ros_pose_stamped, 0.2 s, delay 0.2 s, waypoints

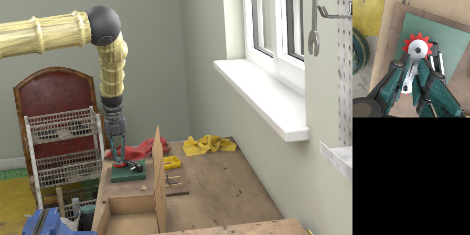R 746 0 92, 0 -1 -100, 88 -48 1, 16. Base. Camera -84 -1774 720, 51 82 -25, 83 -54 -9
pose: {position: {x: 0.7462, y: 0.0000, z: 0.0925}, orientation: {x: 0.861, y: 0.509, z: -0.001, w: 0.004}}
gripper: {position: 0.0159}
base: {forward: 0.0000, left: 0.0000, turn_left: 0.000}

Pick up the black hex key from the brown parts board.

pose: {position: {x: 0.7464, y: -0.0001, z: 0.0981}, orientation: {x: 0.858, y: 0.513, z: 0.000, w: 0.003}}
gripper: {position: 0.0160}
base: {forward: 0.0000, left: 0.0000, turn_left: 0.001}
